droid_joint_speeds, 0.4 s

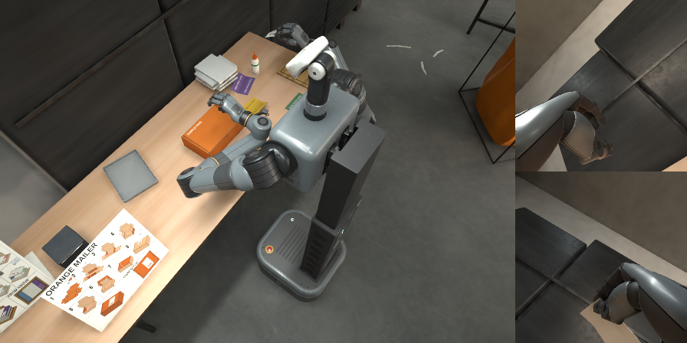R joints -18 22 39 118 125 -35 -77, 508 -448 1216, 95 21 -25, 24 5 97, 0, tips 17 41 123, 24 53 125, 6 52 124, -13 50 120. L joints 50 35 -91 118 -46 -105 98, 490 -6 1172, 86 9 -50, -50 -4 -87, 31, tips 17 -23 124, 26 -71 125, 6 -70 125, -15 -71 121. Torso joints 808. Base. Camera -260 629 2237, 34 -39 -86, -79 -61 -4

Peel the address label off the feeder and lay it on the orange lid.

[0.09, 0.08, -0.27, -0.06, 0.10, -0.14, 0.19, 1.00, 0.000, 0.000, 0.000, 0.000, 0.000, 0.000, 0.000, 0.000, 0.000, 0.000, 0.000, 0.000, 0.00, 0.00, 0.00, 0.00, 0.00, 0.00, 0.00, 0.68, 0.000, 0.000, 0.000, 0.000, 0.000, 0.000, 0.000, 0.000, 0.000, 0.000, 0.000, 0.000, 0.001, 0.000, 0.000, 0.000]
